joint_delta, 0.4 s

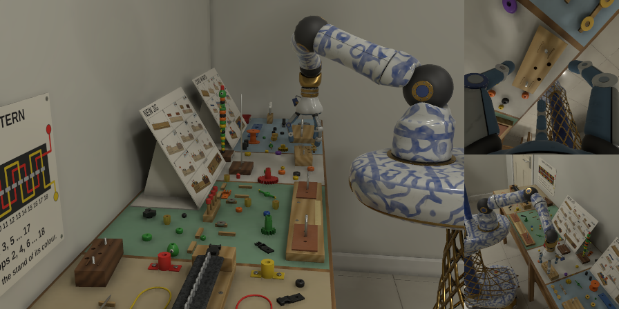R joints 24 66 -61 84 61 66 81, 340 -460 79, 0 0 -100, -100 -6 0, 97, tips 0 -56 146, 49 28 147, -49 28 147. Torso joints 567. Base. Camera 324 1245 503, 16 -95 -27, -99 -16 -1

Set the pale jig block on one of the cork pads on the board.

R508524522496516475497500t500500500i501501500m500501500 B500500500
